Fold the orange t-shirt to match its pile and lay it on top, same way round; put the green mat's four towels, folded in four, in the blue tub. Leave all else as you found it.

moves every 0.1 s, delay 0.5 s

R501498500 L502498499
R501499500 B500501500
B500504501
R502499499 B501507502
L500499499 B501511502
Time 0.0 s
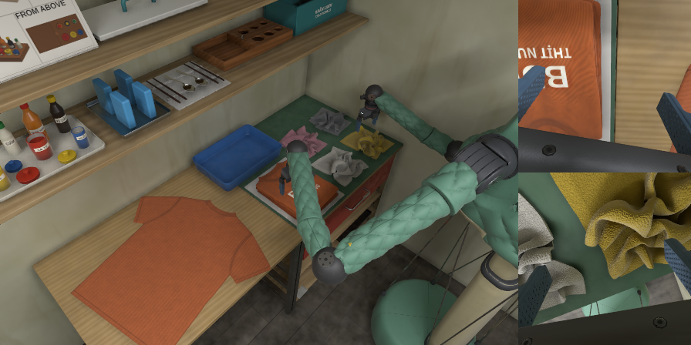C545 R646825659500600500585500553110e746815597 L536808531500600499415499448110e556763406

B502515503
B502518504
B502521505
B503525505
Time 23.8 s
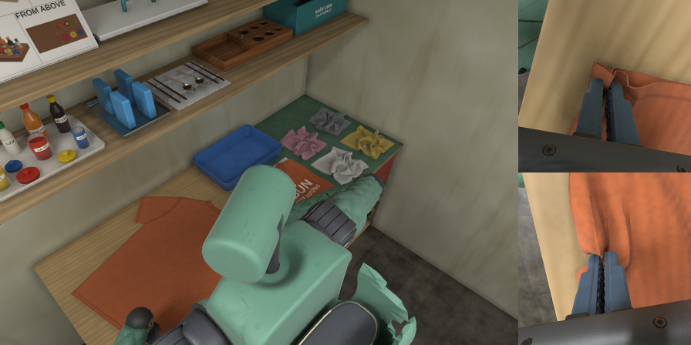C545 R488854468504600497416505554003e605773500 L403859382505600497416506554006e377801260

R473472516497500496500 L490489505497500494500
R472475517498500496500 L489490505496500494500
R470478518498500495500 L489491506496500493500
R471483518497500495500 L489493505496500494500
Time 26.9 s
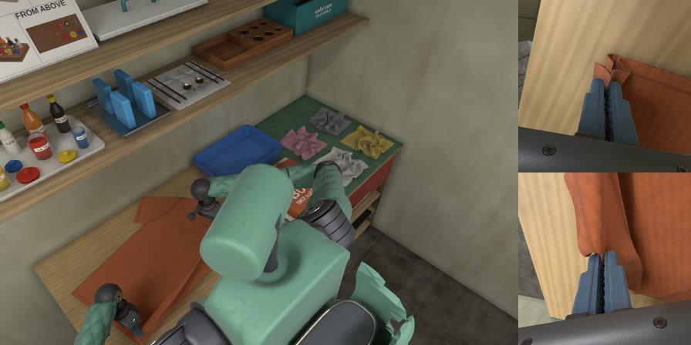C545 R456826489523596485419528552003e568772515 L390848389530593481422536551004e365797273

R472517518498500496500e459504499 L490504506496500494500e487492518
R474522516498500496500 L490505505497500494500e490495518
R475525516498500495500 L491506505497500494500e495501517
R477527514498500496500 L492507504496500494500e494499518
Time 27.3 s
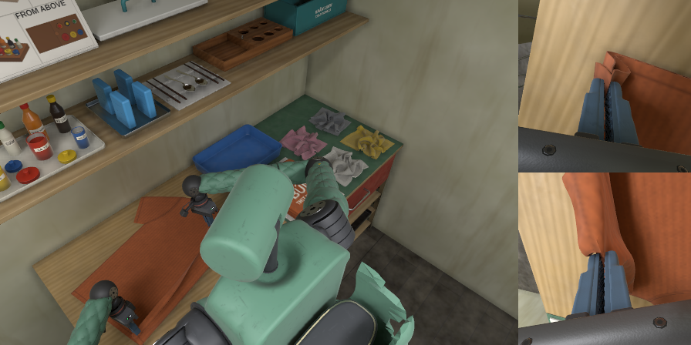C545 R446827495528594481421534550003e554768519 L387848391536590476425543549004e360794278

R478529513497500496500 L492508504496500494500e490494520
R481529512497500496500 L493508504496499494500e493497519
R484529510498500496500 L494508504497500494500
R488525508499500496500 L496507502497500495500e499504517
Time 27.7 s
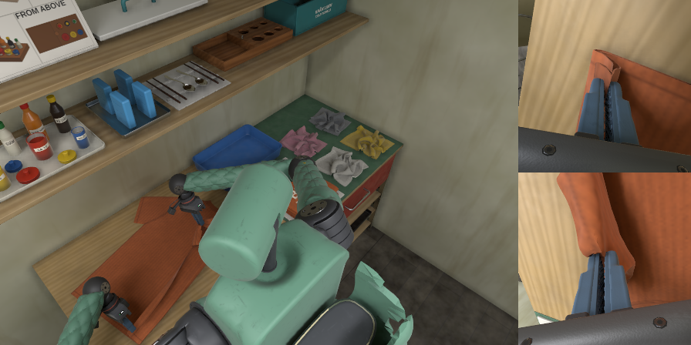C545 R435835502534591478423541549003e543770519 L382850394543586472428552547004e357791283

R492519505499500497500 L497504502497500496500e496499516
R495511503 L498502501498500497500e494496514
R498505502499500499500 Le494495511
R500501501 L501499500
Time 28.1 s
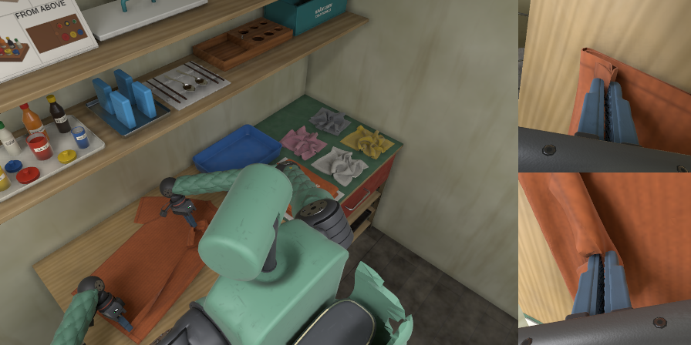C545 R425849509541587473427549547003e525775515 L378855396552579467434562543004e354790290

hold
hold
hold
hold
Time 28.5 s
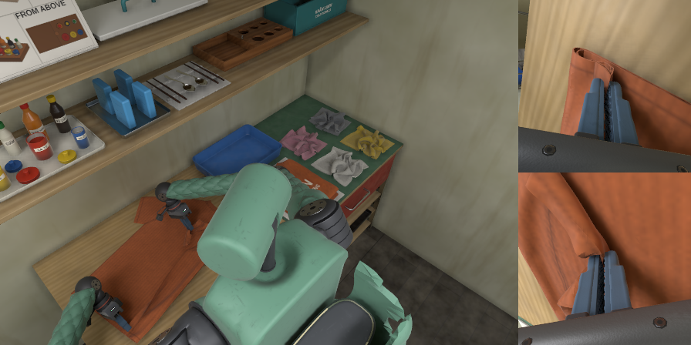C545 R421857511544585471429553546003e519777512 L377857397556574464438567541004e352788293

R502499500
L502499500
R502498500
hold
L501498500
hold
R501499500500500500510 L501498500500500500510
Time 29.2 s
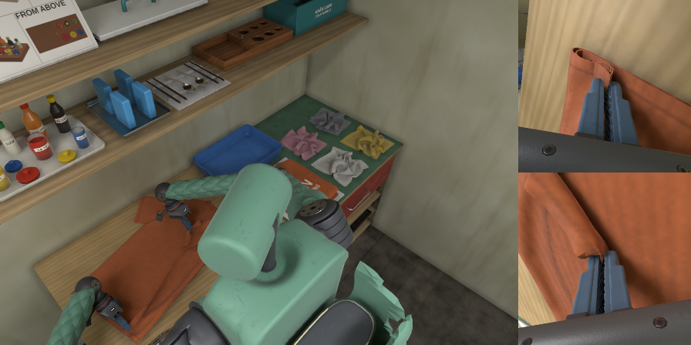C545 R421857512545585471429553546003e519777512 L377857397556574464438567541004e351788293

R503498499 L502497499
R505496497500500500523 L504495498500500500517
R506495497 L505494497
R506495496500500500514e497495503 L506494497500500500513
R506495496e497493504 L506494497
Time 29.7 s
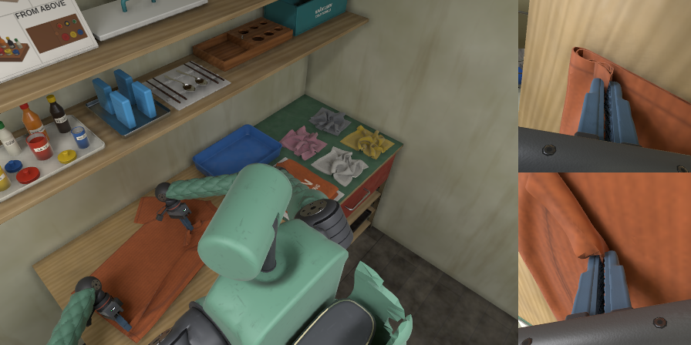C545 R421857512545585471429553546003e519777512 L377857397556574464438567541004e352788293

R506495497 L505494497
R505495498 L504495498
hold
hold
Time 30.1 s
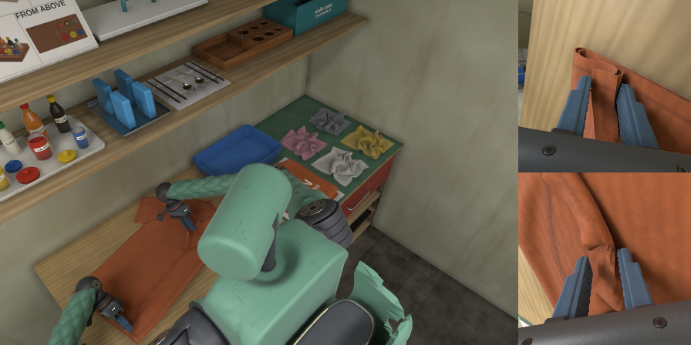C545 R423856511545585471429553546036e521776513 L378856396556574464438567541037e351788292

hold
hold
hold
hold
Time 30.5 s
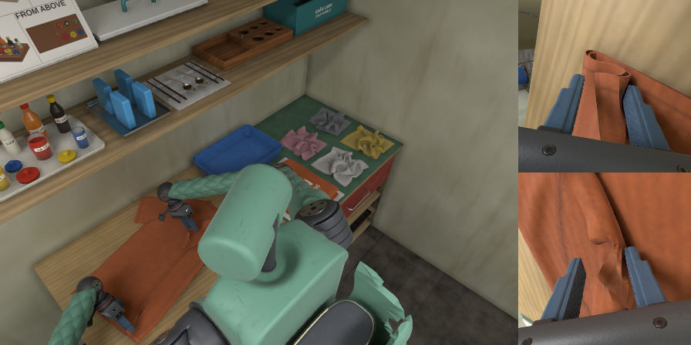C545 R425855510545585471429553546040e523775515 L380854395556574464438567541040e351788291

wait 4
R500499499502500504506 L501499500503500505506
R500499499505500508513 L500499500506500510512
R501499499506500509500 L501499500507500511500
R501499500506500509506 L501499500507500512506
R501500500505500510500 L500500501507500512500
R500500500505500510506 L499500501507500512507
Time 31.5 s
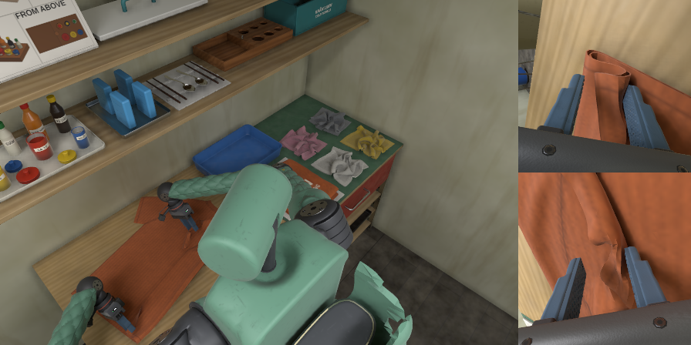C545 R425855510544585471429553546040e523775515 L380854395556575464437566541040e351788291

R500501500506500509500 L499501501507499512500
R500501499506500509506 L500501501507500512506
R500501500505500509500 L500501501507500511500
R500501500505500509504 L499501501508500511504
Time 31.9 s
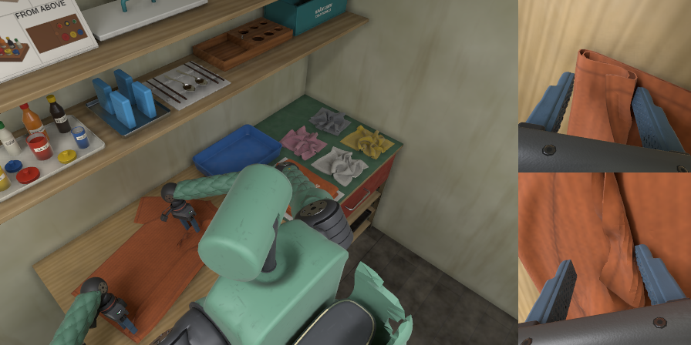C545 R424855509531593480422537550059e531774516 L379854395540588474426548548058e351785285

R500501499506500509500 L499502500507500511500
R500502500505500508500 L500503500506500511500
R499504501504500507500 L499505501506500509500
R499506501503500506500 L499506501505500508500
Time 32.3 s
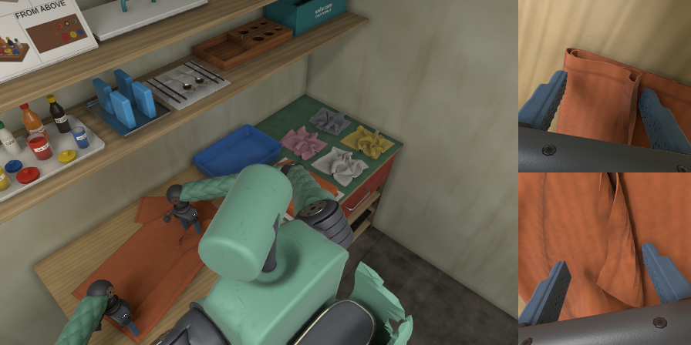C545 R424856510518598488418522553071e538774516 L379855396524596484420529552071e351783281

R499507501503500505500 L498506501504500507500
R498506502503500505500 L498504502504500506500
R496502503 L496501503503500504500
R494499504501500501500 L495500503
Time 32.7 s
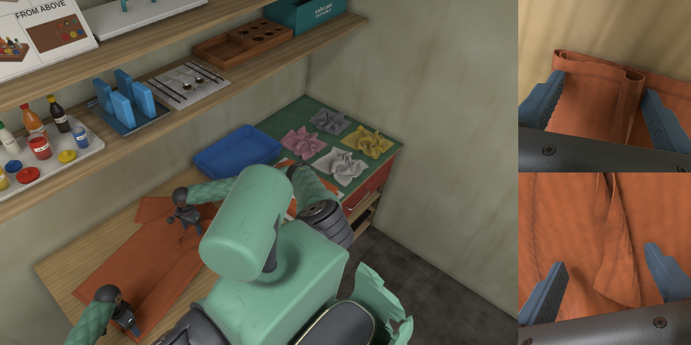C545 R423857510506600496416508554074e544775516 L378857397509599494417511554075e352783277

R491499506 L493499505
R488499508 L490499506
R485498509 L487499507
R484498510 L486499508
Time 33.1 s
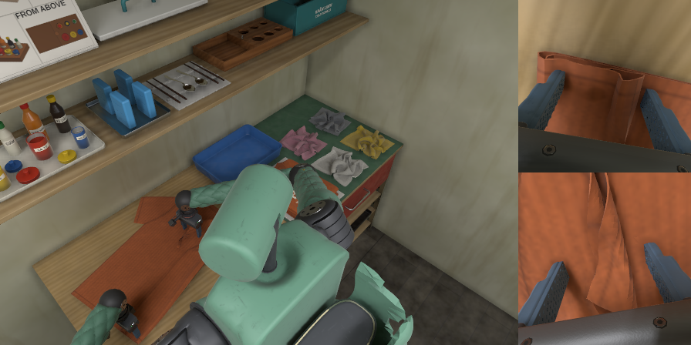C545 R422860511500600499416500554075e545776516 L377859398501600500416501554075e352783275

R483499511 L485498510
R481498512 L484498511e495499515
R480498513 L483498512
R479498513 L482498512
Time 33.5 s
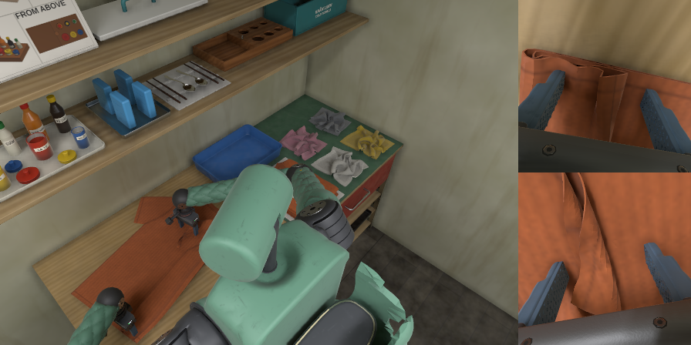C545 R417860514500600500416500554075e540776515 L372860400501600500416501554075e352783277

R479499512 L482499512
R481498511e473498497 L482498511
R489498507 L489498507
hold
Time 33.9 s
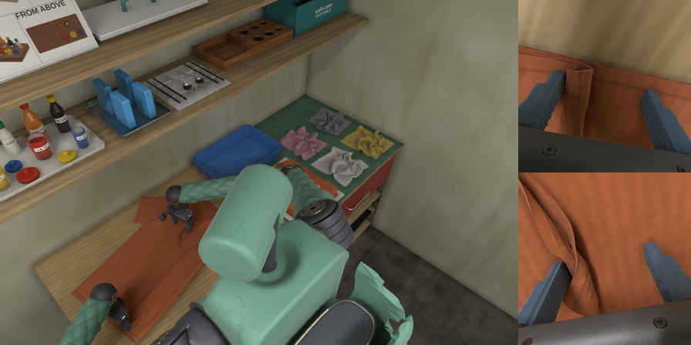C545 R410860519500600500416500554075e534777515 L366859404501600500416501554075e351783280

hold
hold
hold
hold
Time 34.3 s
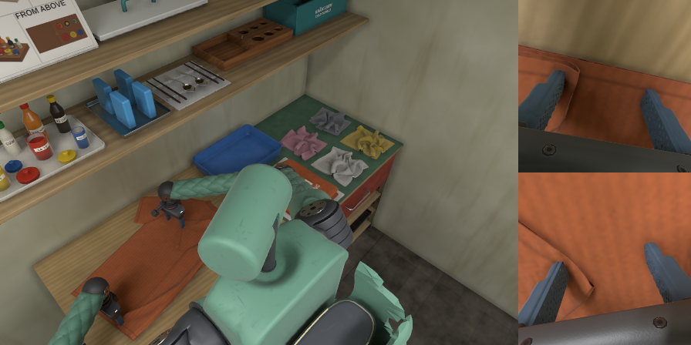C545 R400860525500600500416500554075e524776514 L357860410501600500416501554075e349783285

R500499500
hold
R501497500 L501497500
R501496500 L501495500
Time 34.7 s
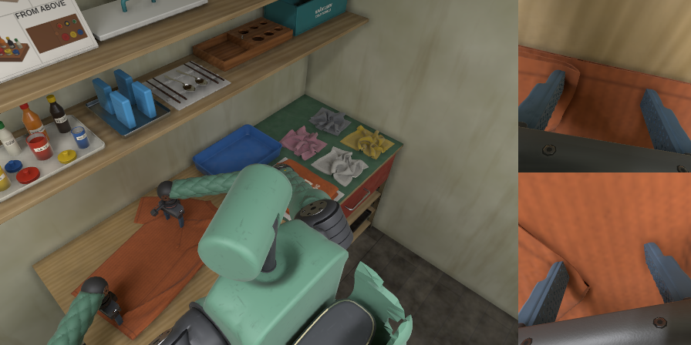C545 R401860524500600500416500554074e524776514 L358859410501600500416501554075e349783285

R499493501 L500492500
R497489502500500500493 L499489501500500500493
R492485505 L494485504
R485482508500500501483 L488483507500500501483
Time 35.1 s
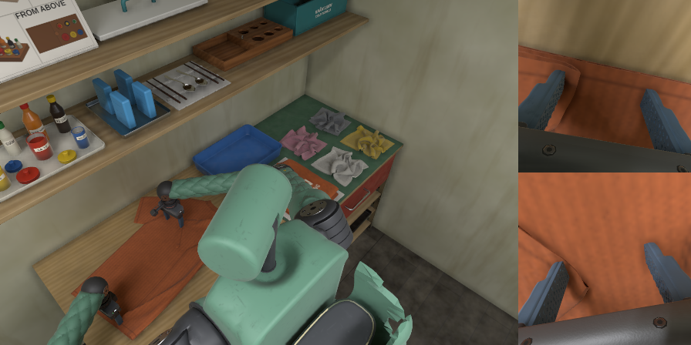C545 R400860524500600500416500554075e524776514 L357859410501600500416501554075e349783285

R475480511 L477481512
R465479514500500500491 L464481519500500500474
R459482516 L456483524
R458488517501500500495 L455489525500500500483
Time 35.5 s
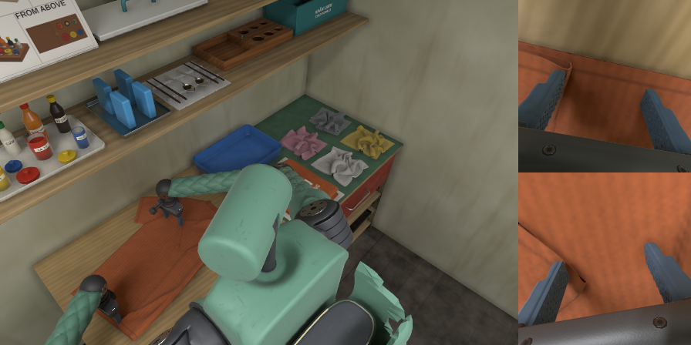C545 R399857525500600500416500554070e523775515 L357856410501600500416501554075e348782285

R460495518 L457496525
R462501519500500500496 L460501526500500501496
R466506518 L464507524
R471510516501500501500 L469510522
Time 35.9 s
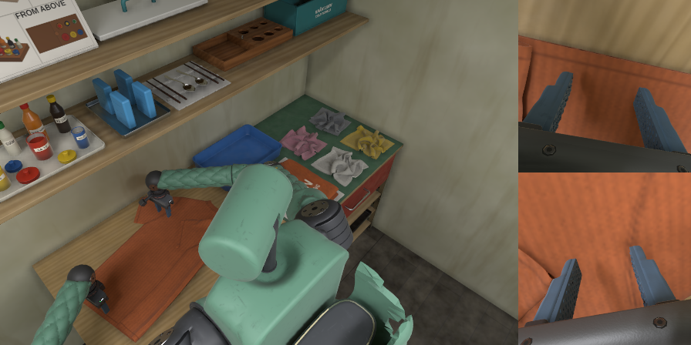C545 R384848532500600500416500554049e508771513 L342848419501600500416501554049e345778293

R478510513 L476510517
R487507509 L485506511
R494503504 L494503506
R500500502
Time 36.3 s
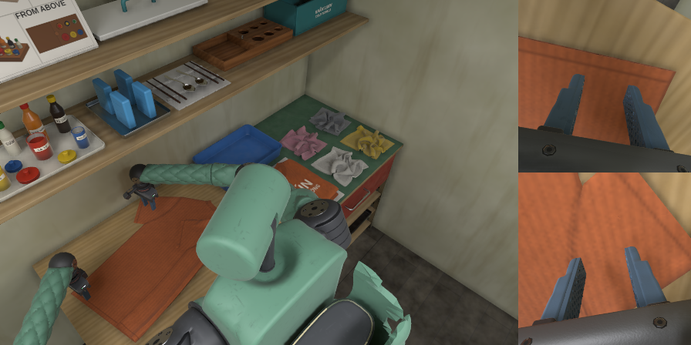C545 R367849540501600499416501554040e488768507 L324849430501600499416501555040e343778305

hold
hold
R501499499 L501500500
R502502500 L501503500
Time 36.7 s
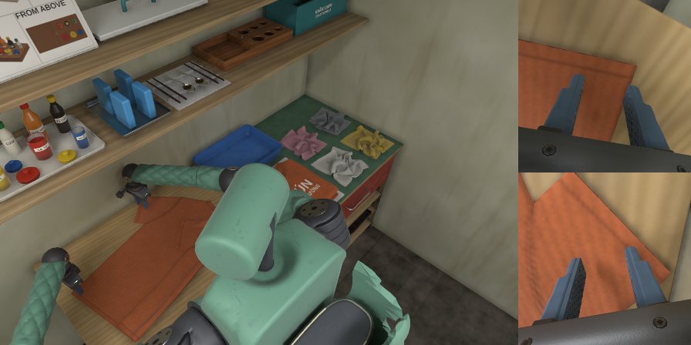C545 R360853545500600500416500554040e477767501 L316853435500600499416501554040e343779312

R503506501500501500500 L502507500
R504510502 L503510500501499501500
R504512502 L503512501e503505511
R505511501 L503511501
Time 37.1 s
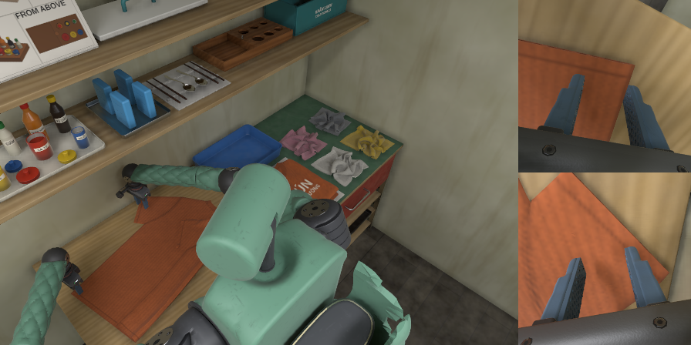C545 R360853545500600500416500554040e477767501 L316853435500600500416500555040e343779312

R505508501 L503508501500500500500
R503504501 L503504500
hold
R502497499500500500497 L501498500500500500497
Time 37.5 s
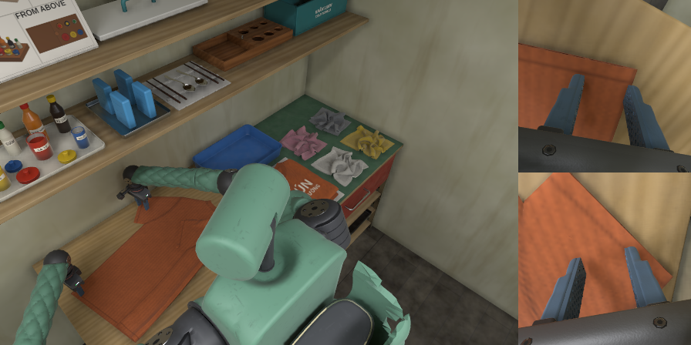C545 R360858546500600500416500555040e475768499 L317858435499600500416499554040e344781312

R502497499500500500496 L501498500
R502498500500500500508
hold
hold
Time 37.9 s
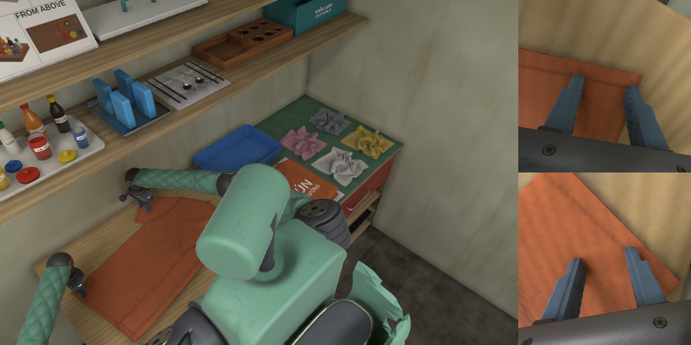C545 R361861546500600500416500555040e475769498 L317861436500600500416500554040e345782313

hold
hold
hold
R502498499 L501499500
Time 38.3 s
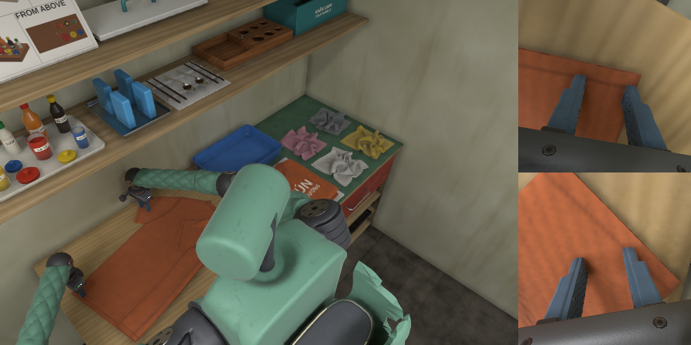C545 R361861546500600500416500555036e474769498 L317861436500600500416500554037e345781313

R502500499 L501500500
R502501499 L501501500
R502501499 L501502500
R502501499
L501501500
R502502499
hold
R502501499500500500495 L501501500500500501496
